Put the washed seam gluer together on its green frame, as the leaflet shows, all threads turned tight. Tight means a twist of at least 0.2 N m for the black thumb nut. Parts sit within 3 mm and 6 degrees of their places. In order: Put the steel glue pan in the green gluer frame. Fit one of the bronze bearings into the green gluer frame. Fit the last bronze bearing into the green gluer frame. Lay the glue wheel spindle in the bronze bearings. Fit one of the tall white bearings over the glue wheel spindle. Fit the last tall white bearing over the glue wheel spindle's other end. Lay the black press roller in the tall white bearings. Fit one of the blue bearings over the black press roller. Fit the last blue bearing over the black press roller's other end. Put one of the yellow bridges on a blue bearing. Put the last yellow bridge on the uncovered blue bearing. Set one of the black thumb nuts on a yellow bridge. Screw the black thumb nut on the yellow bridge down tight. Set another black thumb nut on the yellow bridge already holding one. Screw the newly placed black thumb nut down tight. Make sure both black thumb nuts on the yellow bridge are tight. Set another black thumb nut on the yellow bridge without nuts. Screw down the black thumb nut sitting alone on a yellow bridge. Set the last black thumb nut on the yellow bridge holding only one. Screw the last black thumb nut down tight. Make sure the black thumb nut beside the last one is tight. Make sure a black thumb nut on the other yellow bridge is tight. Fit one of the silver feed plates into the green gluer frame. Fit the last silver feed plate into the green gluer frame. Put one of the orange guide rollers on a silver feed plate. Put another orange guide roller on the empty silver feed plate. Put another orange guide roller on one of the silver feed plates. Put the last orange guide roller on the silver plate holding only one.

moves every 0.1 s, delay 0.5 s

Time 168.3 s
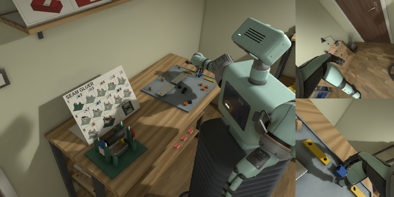C538 R598741640500600500562500579030t513517605i518560605m503560606e621690557 L556629332500600500584500555081t513510603i518411604m503410605e636619318

Rt501515496i500493498m500496498
Rt501521494i499490497m500494498
Ri499489496
Ri499488496m501493497
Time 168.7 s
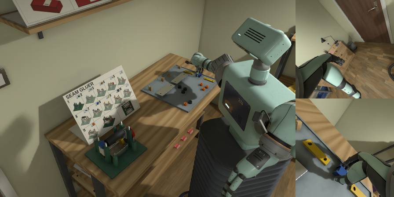C538 R598741640500600500562500579022t513521605i518555606m503555606e621690557 L556629332500600500584500555081t513510603i518411604m503410605e636619318

Rt502519494
hold
hold
R500491499
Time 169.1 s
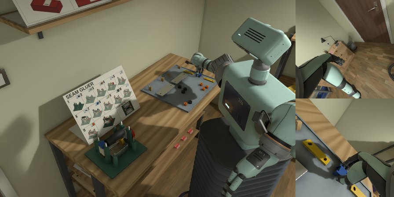C538 R598741640500600500562500579020t513522605i517555605m503555606e621690557 L556629332500600500584500555081t513510603i518411604m503410605e636619318

R499482499
R496473497500499500500e507493502
R492468492500496499500
R482472482500490500500
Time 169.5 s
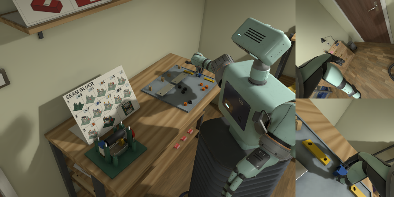C538 R598741640500600500562500579019t513522605i517554605m504554605e621690557 L556629332500600500584500555081t513510603i518411604m503410605e636619318

R473480474500485500500
R469485470500483500500
R467488469499482500500
R467489470499482500500
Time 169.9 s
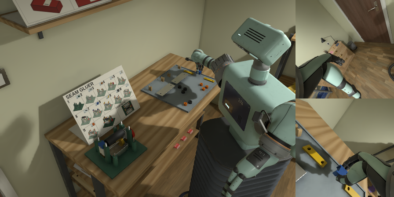C538 R597733639500600500560500580019t513522605i517554605m504554605e623688557 L556629333500600500584500555081t513510603i518411604m503410605e636619318

R467490470499482500500e505500496
R467490469499482500500e504498498
R468489469499482500500
R468489470499482501500
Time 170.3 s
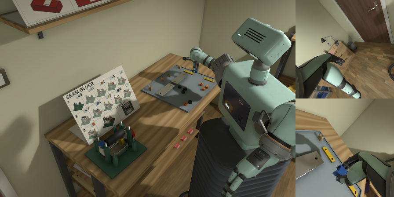C538 R585725628500600501541499591019t513522605i517554605m504554605e628689553 L556629332500600500584500555081t513510603i518411604m503410605e636619318

R467490470499482501500
R467490469499482500500
R467489469500482500500
R467489470500481500500
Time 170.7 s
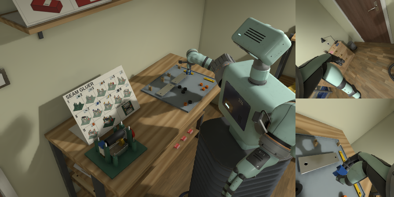C538 R571720614501600501515499599019t513522605i517554605m504554605e630689551 L556629332500600500584500555081t513510603i518411604m503410605e636619318

R467489470499481500500
R467489470499482501500
R467489470499482501500
R467489470499482500500
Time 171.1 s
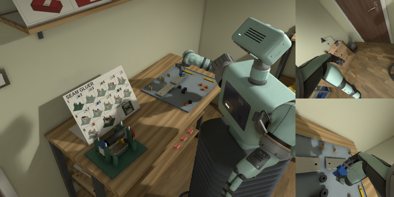C538 R555715599500600501484499599019t513522605i517554605m504554605e628690552 L556629332500600500584500555081t513510603i518411604m503410605e636619318

R468489470499482500500
R468489470500482501500
R468489470500483501500
R468489470499482500500
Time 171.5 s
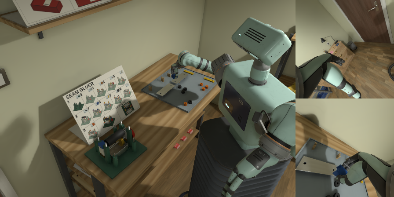C538 R541711585500600501457500590019t513522605i517554605m504554605e622689557 L556629332500600500584500555081t513510603i518411604m503410605e636619318

R468489470499482500500
R469489470499482500500
R469489469499482500500
R470489469500482501500
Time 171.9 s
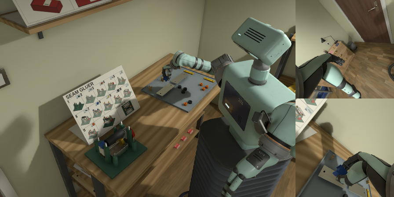C538 R527706572500600501434499575019t513522605i517554605m504554605e612687562 L556629332500600500584500555081t513510603i518411604m503410605e636619318

R471489468500482501500
R472490467499482500500e467498502
R473491467499483500500
R475492466499483501500
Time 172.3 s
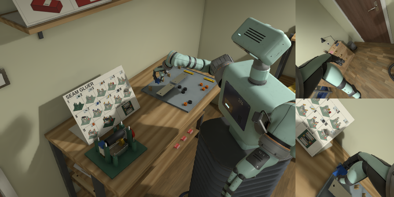C538 R513702558501600500416500554019t513522605i517554605m504554605e598684567 L556629332500600500584500555081t513510603i518411604m503410605e636619318

R476492465499482501500
R477493464499482500500
R478494464499482500500e467501491
R480494463499482501500e468504488
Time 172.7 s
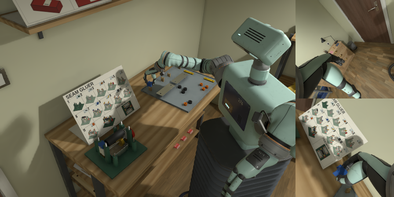C538 R500698544501600501405500530019t513522605i517554605m504554605e583682569 L555629332500600500584500555081t513510603i518411604m503410605e636619318

R482494461499482501500e469504487
R483495460499482501500e470504485
R484496459499482500500e470504482
R486497458499482500500e470505479
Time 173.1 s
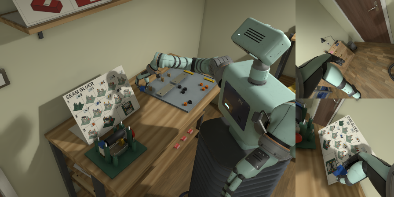C538 R490696528501600501400501502019t513522605i517554605m504554605e569680567 L555629332500600500584500555081t513510603i518411604m503410605e636619318

R488498457499482501500e472507478
R488499457499482501500e472507476
R488499457499482500500e473506473
R489499456499482500500e474505471
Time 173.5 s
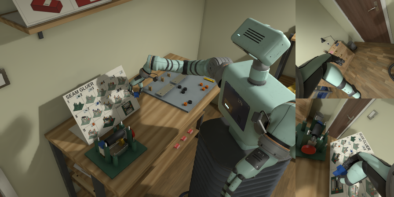C538 R482695510501600501403501475019t513522605i517554605m504554605e555681560 L555629332500600500584500555081t513510603i518411604m503410605e636619318

R490501457499483501500e476505470
R490508461500484501500e481509470
R491514465500485500500e487511471
R494520475499490500500
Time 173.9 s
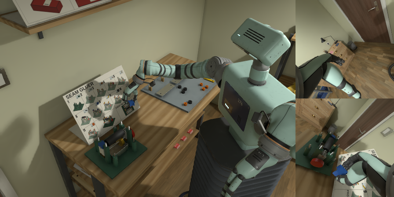C538 R476695491500600501414501450019t513522605i517554605m504554605e542683549 L555629332500600500584500555081t513510603i518411604m503410605e636619318

R497523487499494501500
R500519495
R501513499
R501507501500500500500
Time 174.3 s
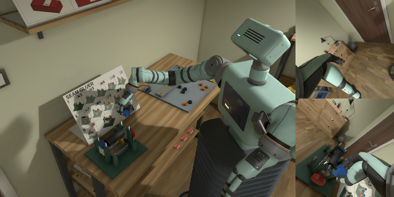C538 R471699473501600501429501430019t513522605i517554605m504554605e533686536 L555629332500600500584500555081t513510603i518411604m503410605e636619318

hold
hold
hold
hold
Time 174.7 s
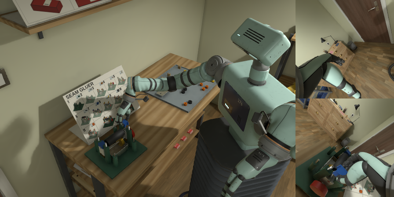C538 R470707469500600500433500426019t513522605i517554605m504554605e534690533 L555629332500600500584500555081t513510603i518411604m503410605e636619318

hold
R502498502
hold
hold
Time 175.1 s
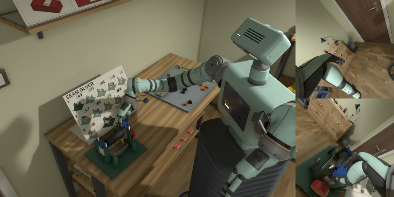C538 R470708469500600500433500426019t513522605i517554605m504554605e535691532 L555629332500600500584500555081t513510603i518411604m503410605e636619318

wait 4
R502499501
R502502501499499500500
R502504501
R501504501
R501504501
R501504500
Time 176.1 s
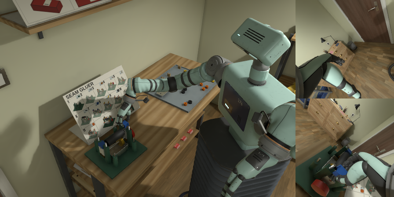C538 R470708470500600500433500426019t513522605i517554605m504554605e535691533 L555629332500600500584500555081t513510603i518411604m503410605e636619318

R501504500500499501500
R501505501
R501503501500500500500
hold
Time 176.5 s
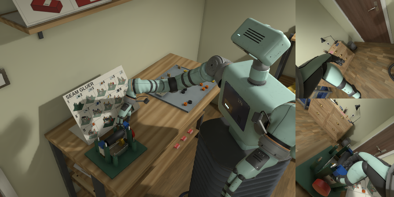C538 R471710470500600499434500425019t513522605i517554605m504554605e536693533 L555629332500600500584500555081t513510603i518411604m503410605e636619318

hold
R501499501
hold
Rt501510498i500494498m499497499
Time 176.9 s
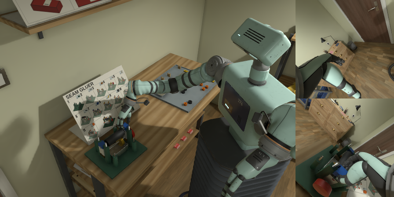C538 R471712469499600500434499425019t513522605i517554605m504555605e537694533 L555629332500600500584500555081t513510603i518411604m503410605e636619318

Rt500501500i500500501m500499500
Rt500499500i500501500m500501500
Rt500499500i500501500m501501500
Rt500498499i500502499m500502499
Rt500497500i500503500m500503500
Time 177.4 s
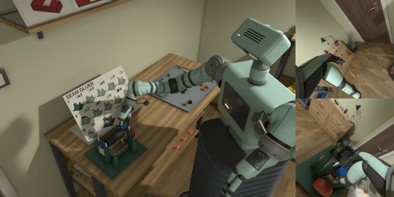C538 R471713469500600499434499425020t513522605i517555605m504555605e537694532 L555629332500600500584500555081t513510603i518411604m503410605e636619318

Rt500494500i500508500m500508500
Rt500496500i500509500
Ri500508500m500506500
Ri500507500
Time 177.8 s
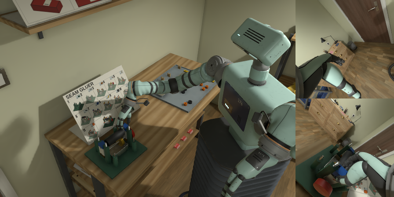C538 R471713470500600499434499425023t513520605i518557606m504556606e537694533 L555629332500600500584500555081t513510603i518411604m503410605e636619318

Ri500506500
hold
Rm499501500
Ri501506500
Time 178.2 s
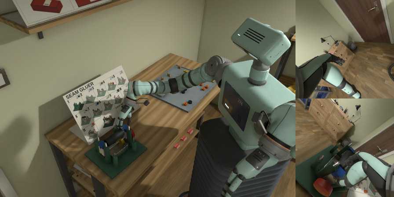C538 R471713470500600499434499425034t513515605i517562605m504563605e537694533 L555629332500600500584500555081t513510603i518411604m503410605e636619318

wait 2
Ri500506501
R501495500m500501501
R501487500i500507501
R502478504500502500500t500502500i500500501m501500500
R505469511500504500500t500508499i500492499m501497499e496488510
R509471522500509500500t500501500i500498500e502489517
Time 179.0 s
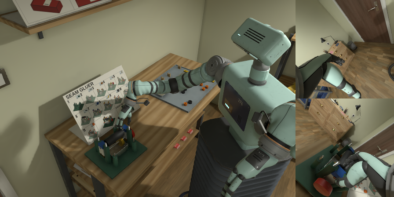C538 R471713470499600499434499425036t513515604i518563604m503564605e537694533 L555629332500600500584500555081t513510603i518411604m503410605e636619318

R514481534500514500500t500499500i500499500m500499500e513492527
R518490540500517500500i500499500e522495531
R518496542500518499500t500498500e526496530
R517499542500518499500e528496528
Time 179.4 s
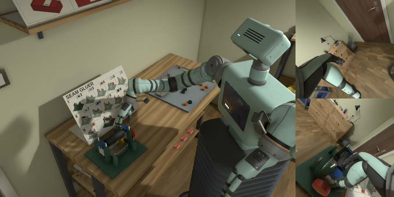C538 R471706471500600500432499426037t513516604i518567606m503565605e535690535 L555629332500600500584500555081t513510603i518411604m503410605e636619318

R517499542500519500500m500499500e529496526
R518499542500519500500e531495525
R519500541500518499500e531495522
R519501541501518499500e532495519
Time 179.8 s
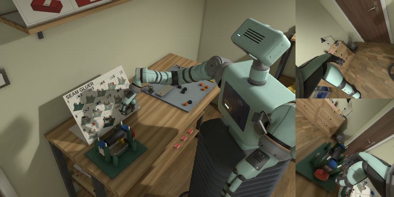C538 R477699486499600499418499443034t513517604i518564605m504563605e544687548 L555629332500600500584500555081t513510603i518411604m503410605e636619318

R519502541501518500500e533495517
R520502541500519500500e534497515
R521503540500519500500e534498512
R521504539501518499500e534499509
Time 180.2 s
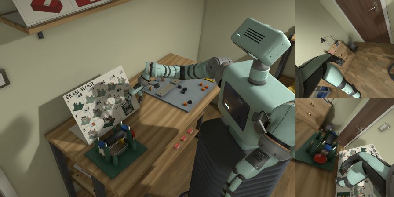C538 R485699504499600499405499468033t513516604i518563605m504562605e558685559 L555629332500600500584500555081t513510603i518411604m503410605e636619318

R522505539501518499500e534500505
R523505539501519500500e534502503
R523506539501519500500e533503501
R523507538500519499500e532503499
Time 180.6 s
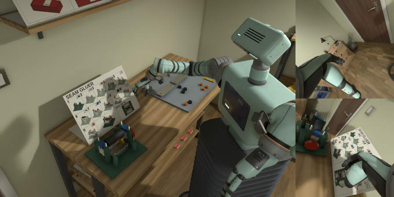C538 R492700520499600499400499492033t513516604i518563605m504562605e570684565 L555629332500600500584500555081t513510603i518411604m503410605e636619318

R524507538500519499500e531504496
R525508537501518499500
R525509537501519500500
R525510537500519500500
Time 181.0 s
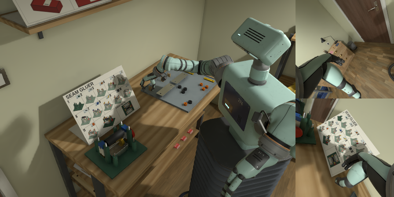C538 R503702539499600500403499524033t513516604i518563605m504562605e589685567 L555629332500600500584500555081t513510603i518411604m503410605e636619318

R525510537500518499500
R526510537501519499500
R526510536501519499500
R525510536500518500500
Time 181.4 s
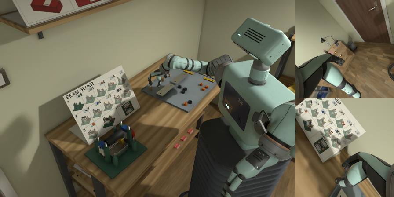C538 R513706556499600500413499550033t513516604i518563605m504562605e603687565 L555629332500600500584500555081t513510603i518411604m503410605e636619318

R525510536500518500500
R526509536501519499500
R525509536501519499500
R525510536501518500500
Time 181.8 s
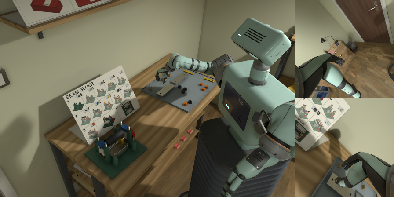C538 R524710572499600500431500572033t513516604i518563605m504562605e613688562 L556629332500600500584500555081t513510603i518411604m503410605e636619318

R525510535500518500500
R525509535500519499500
R525509536501519499500
R525509536501518500500
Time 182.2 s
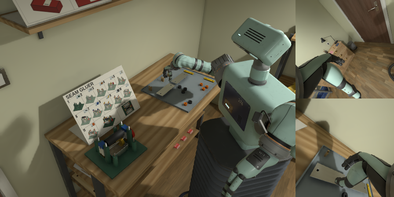C538 R536715588500600500454500589033t513516604i518563605m504562605e619689558 L556629332500600500584500555081t513510603i518411604m503410605e636619318

R525509535500518500500
R525510535500518500500
R524510536501518499500
R524509536501519499500
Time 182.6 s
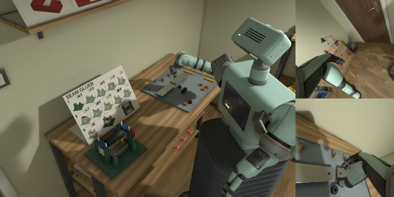C538 R547719604500600500481500598033t513516604i518563605m504562605e621690557 L556629332500600500584500555081t513510603i518411604m503410605e636619318

R524509535501519500500
R524509535500518500500
R524509535500518500500
R524509534501518499500
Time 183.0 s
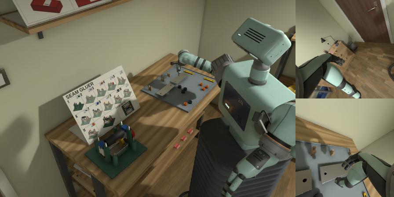C538 R558724620500600500509501600033t513516604i518563605m504562605e618690558 L556629332500600500584500555081t513510603i518411604m503410605e636619318

R522508532501517499500
R519508528501514500500
R516509523501512500500
R511509516501508500500
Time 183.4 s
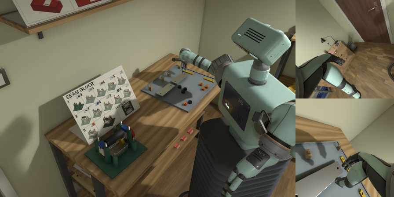C538 R568728634500600499533501594033t513516604i518563605m504562605e614689560 L556629332500600500584500555081t513510603i518411604m503410605e636619318

R505510507501504499500
R501508502
R500503500
hold
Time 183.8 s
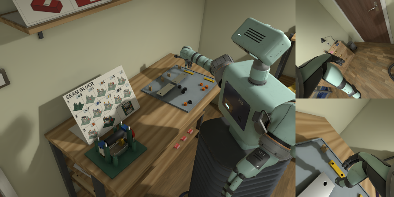C538 R578732648500600499556501583033t513516604i518563605m504562605e605685566 L556629333500600500584500555081t513510603i518411604m503410605e636619318

hold
hold
hold
hold
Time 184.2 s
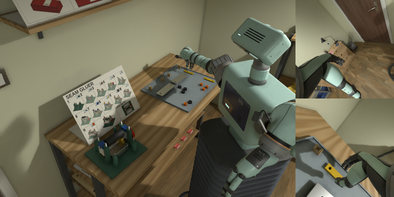C538 R581737653500600500562500578033t513516604i518563605m504562605e599683568 L556629333500600500584500555081t513510603i518411604m503410605e636619318

R498499498
hold
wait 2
R499503499
R499508498
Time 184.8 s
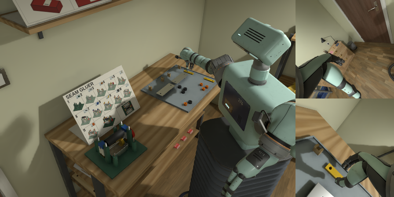C538 R581737653500600500562499578033t513516604i518563605m504562605e599683568 L556629333500600500584500555081t513510603i518411604m503410605e636619318

R499509499
R500508499
hold
hold
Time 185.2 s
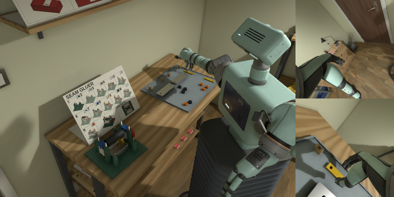C538 R580738653500600500562499578033t513516604i518563605m504562605e599684568 L556629332500600500584500555081t513510603i518411604m503410605e636619318

hold
R500499500
R500500500
R500501499
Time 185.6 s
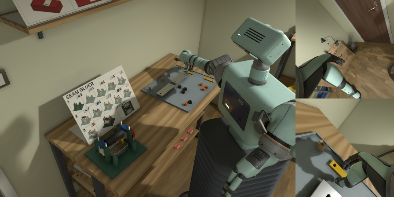C538 R580742652500600500562499578033t513516604i518563605m504562605e598685567 L556629333500600500584500555081t513510603i518411604m503410605e636619318

R500502499
R500502500
R500503500
R500504500m500501500
R500500501
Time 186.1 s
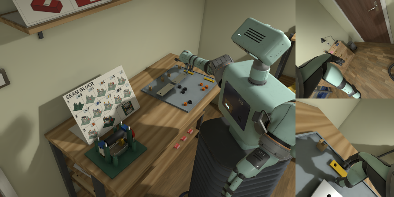C538 R580743652500600500562499578033t513516604i518563605m504562605e597685567 L556629332500600500584500555081t513510603i518411604m503410605e636619318

R500500500
R500500500
hold
Rt500500501
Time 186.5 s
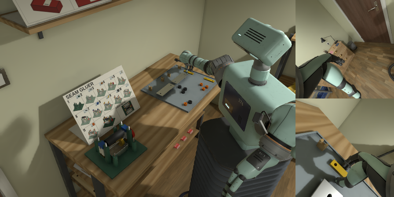C538 R580743652500600501562499578033t513516604i518563605m504562605e597684567 L556629332500600500584500555081t513510603i518411604m503410605e636619318

hold
hold
Rt500499500
Rt500503500i500498500m500498500
Rt500506500i500496500m500495500
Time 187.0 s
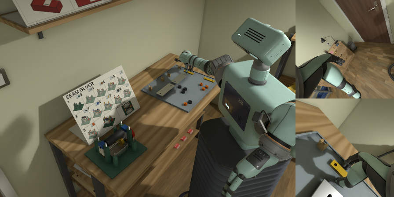C538 R580743652500600500562500578033t513517605i518562605m504563605e597685567 L556629332500600500584500555081t513510603i518411604m503410605e636619318

Ri500496500
R500501500500500500500t500506499i500496500m500495500
R501501500t500507499i500496500m500495500
R501501500i500496500m500495500
Rt500505500i500496500m500495500
Rt500505500i500496500m500495500
Rt500503500i500496500m500497500
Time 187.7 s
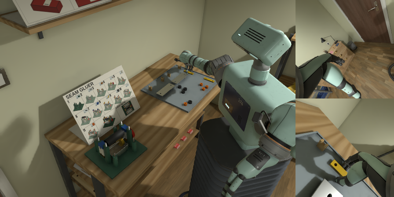C538 R580743652500600500562500578027t512519605i518559605m504559605e597685567 L556629332500600500584500555081t513510603i518411604m503410605e636619318

Ri500499500m500499500
Rt501509498i500496499m500498499
Rt501516495i500492497m500496498
Rt502520493i499490496m500494497
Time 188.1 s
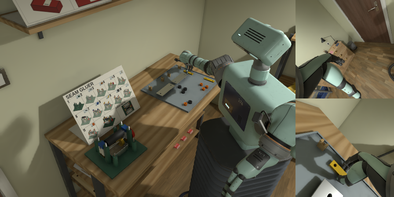C538 R580743652500600500562500578019t512523605i518554605m504554605e597685567 L556629332500600500584500555081t513510603i518411604m503410605e636619318

hold
Rt502519494i499489497m500493498
hold
Ri500489496m500493497
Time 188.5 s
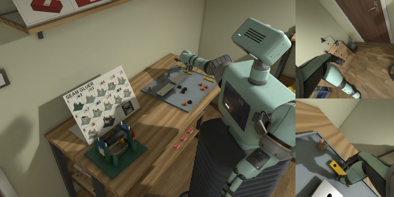C538 R580743652500600500562500578016t513523605i518553605m504552606e597685567 L556629332500600500584500555081t513510603i518411604m503410605e636619318

R501499500
R501492500
R499483499
R496473495500498500500
